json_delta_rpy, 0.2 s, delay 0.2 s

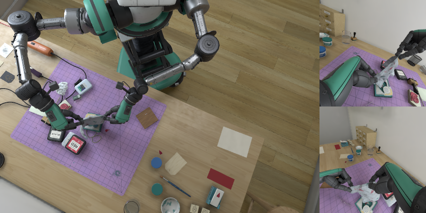R 472 -435 193, 9 49 -87, 98 -18 0, 0, tips 13 40 125, 17 53 126, 7 45 63, -10 43 56, -22 42 51. L 475 -346 112, -27 -79 -55, -95 32 1, 0, tips 14 -37 126, 17 -49 125, 6 -45 63, -10 -43 56, -22 -42 51. Camera 761 -202 1046, -25 10 -96, 39 92 0

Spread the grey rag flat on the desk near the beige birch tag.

{}
